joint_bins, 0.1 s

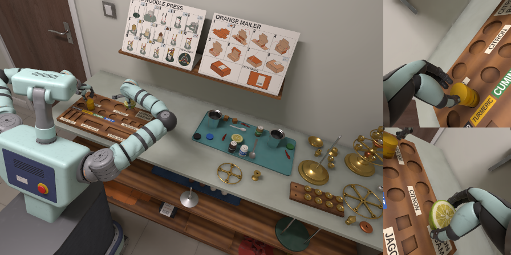R joints 109 56 -76 100 95 -72 65, 605 -51 137, 0 0 -100, 87 50 0, 51, tips 13 7 104, 18 71 106, 4 70 106. L joints 105 80 -83 116 88 -68 78, 580 206 105, 0 0 -100, -98 19 0, 25, tips 13 -20 105, 18 -58 106, 4 -57 105. Torso joints 121. Base. Camera -326 -670 1056, 69 18 -70, 34 -94 9

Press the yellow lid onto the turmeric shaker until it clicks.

128 128 128 128 128 128 128 115 128 128 128 128 128 128 128 128 128 127 128 128 128 127 128 128 63 128 127 128 128 129 128 128 129 128 128 128 128 128
